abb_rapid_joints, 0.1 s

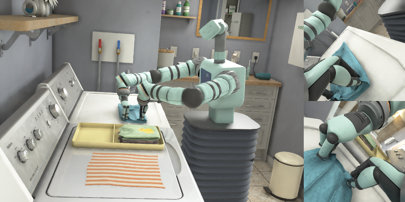R joints 80 13 -55 55 112 -78 -20, 538 102 3, -1 0 -100, 0 100 0, 0, tips 13 31 105, 18 42 106, 3 38 105. L joints 72 60 -68 105 122 -63 -21, 446 103 3, 0 0 -100, 0 100 0, 0, tips 11 -31 106, 14 -43 105, 3 -43 105. Torso joints 268. Base. Camera 676 1701 529, -16 -95 -26, -99 15 8
T_ROB_R: MoveAbsJ [80.0,13.3,-54.9,54.6,112.4,-78.2,-20.1], vmax, fine, tool0;
T_ROB_R: g_MoveTo 0.0;
T_ROB_R: Set_thumb [12.7,30.6,105.4];
T_ROB_R: Set_index [18.0,42.1,105.5];
T_ROB_R: Set_middle [2.9,38.1,105.2];
T_ROB_L: MoveAbsJ [71.7,59.7,-68.0,105.2,121.7,-62.5,-21.2], vmax, fine, tool0;
T_ROB_L: g_MoveTo 0.0;
T_ROB_L: Set_thumb [10.7,-31.3,105.9];
T_ROB_L: Set_index [14.3,-43.1,105.5];
T_ROB_L: Set_middle [3.5,-42.6,105.3];
Set_torso [268.1];
Set_base [0.0,0.0,0.0];

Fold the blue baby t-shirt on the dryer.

T_ROB_R: MoveAbsJ [81.1,14.9,-54.4,56.8,113.6,-79.9,-17.9], vmax, fine, tool0;
T_ROB_R: Set_thumb [14.2,50.6,97.8];
T_ROB_R: Set_index [16.4,29.4,99.9];
T_ROB_R: Set_middle [4.1,32.2,102.5];
T_ROB_L: MoveAbsJ [74.0,60.0,-67.7,105.7,123.3,-64.1,-19.1], vmax, fine, tool0;
T_ROB_L: Set_thumb [14.6,-54.1,97.4];
T_ROB_L: Set_index [16.1,-30.9,100.6];
T_ROB_L: Set_middle [4.3,-36.9,102.8];
Set_base [0.0,-0.2,0.0];
